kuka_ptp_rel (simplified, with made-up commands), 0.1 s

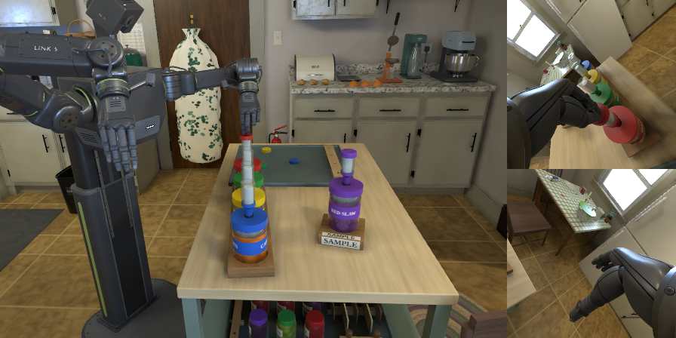R joints 157 54 -141 117 87 -81 88, 474 -308 1186, 1 0 -100, 79 -62 0, 81, tips 13 -10 103, 18 89 104, 3 90 105, -11 90 102, -24 88 86. L joints 91 70 -77 126 97 -64 1, 422 176 1097, 1 0 -100, -55 83 0, 0, tips 12 -33 105, 19 -40 105, 5 -40 105, -8 -34 54, -18 -33 49. Torso joints 746. Base. Camera 1059 -751 1447, -51 77 -39, 84 54 -2

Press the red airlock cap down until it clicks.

R: PTP_REL {A1 0.10, A2 0.05, A3 0.01, A4 0.11, A5 0.01, A6 -0.07, A7 0.05}
L: PTP_REL {A1 0.41, A2 0.03, A3 0.39, A4 0.01, A5 0.52, A6 -0.51, A7 0.09}
L: SET_little({little_x 0.9, little_y 0.0, little_z -0.9})
